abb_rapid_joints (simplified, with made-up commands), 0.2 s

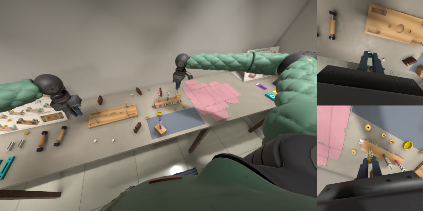R joints 87 63 -98 112 -96 80 12, 702 -356 170, 0 0 -100, -62 79 0, 13. L joints 88 66 -96 125 84 -84 60, 614 307 206, 0 0 -100, 0 -100 0, 14. Torso joints 721. Base. Head -17 49. Camera 136 -23 696, 62 -20 -76, -30 -95 0
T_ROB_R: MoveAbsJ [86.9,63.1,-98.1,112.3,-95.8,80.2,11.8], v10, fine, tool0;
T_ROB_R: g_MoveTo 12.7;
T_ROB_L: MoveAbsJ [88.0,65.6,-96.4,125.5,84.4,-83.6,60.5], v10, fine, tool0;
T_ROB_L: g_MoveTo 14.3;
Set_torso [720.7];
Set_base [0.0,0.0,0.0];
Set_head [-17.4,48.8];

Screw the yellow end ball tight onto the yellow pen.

T_ROB_R: MoveAbsJ [86.5,63.1,-97.5,112.3,-95.8,80.6,38.8], v20, fine, tool0;
T_ROB_R: g_MoveTo 6.9;
T_ROB_L: MoveAbsJ [88.1,65.6,-96.4,125.5,84.5,-83.7,60.5], v10, fine, tool0;
T_ROB_L: g_MoveTo 9.1;
Set_torso [719.3];
